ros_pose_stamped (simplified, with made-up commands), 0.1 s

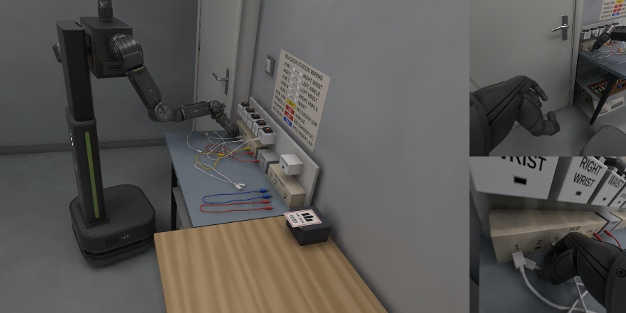R 587 -351 13, 35 17 -92, 43 -90 0, 10, tips 13 23 104, 13 55 105, 5 37 63, -8 34 55, -18 33 50. L 272 317 180, -14 -51 -85, -97 26 0, 15, tips 14 -20 90, 14 -58 91, 6 -37 62, -8 -34 56, -18 -33 50. Base. Camera -400 -1719 843, 52 70 -49, 83 -54 10
right_pose: {position: {x: 0.5874, y: -0.3505, z: 0.0129}, orientation: {x: -0.956, y: -0.218, z: -0.191, w: 0.044}}
right_gripper: {position: 0.0101}
right_thumb: {thumb_x: 0.0129, thumb_y: 0.0232, thumb_z: 0.1041}
right_index: {index_x: 0.0129, index_y: 0.0552, index_z: 0.1049}
right_middle: {middle_x: 0.0047, middle_y: 0.0367, middle_z: 0.0626}
right_ring: {ring_x: -0.0083, ring_y: 0.0338, ring_z: 0.0555}
right_little: {little_x: -0.0182, little_y: 0.0328, little_z: 0.0503}
left_pose: {position: {x: 0.2724, y: 0.3168, z: 0.1800}, orientation: {x: 0.585, y: -0.763, z: 0.167, w: 0.218}}
left_gripper: {position: 0.0146}
left_thumb: {thumb_x: 0.0145, thumb_y: -0.0203, thumb_z: 0.0901}
left_index: {index_x: 0.0141, index_y: -0.0582, index_z: 0.0913}
left_middle: {middle_x: 0.0056, middle_y: -0.0369, middle_z: 0.0620}
left_ring: {ring_x: -0.0082, ring_y: -0.0339, ring_z: 0.0561}
left_little: {little_x: -0.0176, little_y: -0.0326, little_z: 0.0497}
base: {forward: 0.0000, left: 0.0000, turn_left: 0.000}

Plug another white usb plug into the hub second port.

right_pose: {position: {x: 0.5929, y: -0.3468, z: 0.0131}, orientation: {x: -0.958, y: -0.220, z: -0.180, w: 0.043}}
right_thumb: {thumb_x: 0.0129, thumb_y: 0.0231, thumb_z: 0.1041}
right_index: {index_x: 0.0128, index_y: 0.0553, index_z: 0.1049}
right_middle: {middle_x: 0.0053, middle_y: 0.0365, middle_z: 0.0624}
right_ring: {ring_x: -0.0083, ring_y: 0.0337, ring_z: 0.0557}
right_little: {little_x: -0.0181, little_y: 0.0328, little_z: 0.0504}
left_pose: {position: {x: 0.2722, y: 0.3167, z: 0.1801}, orientation: {x: 0.585, y: -0.763, z: 0.167, w: 0.218}}
left_thumb: {thumb_x: 0.0145, thumb_y: -0.0204, thumb_z: 0.0900}
left_index: {index_x: 0.0143, index_y: -0.0588, index_z: 0.0920}
left_middle: {middle_x: 0.0056, middle_y: -0.0370, middle_z: 0.0613}
left_ring: {ring_x: -0.0082, ring_y: -0.0340, ring_z: 0.0558}
left_little: {little_x: -0.0178, little_y: -0.0330, little_z: 0.0496}
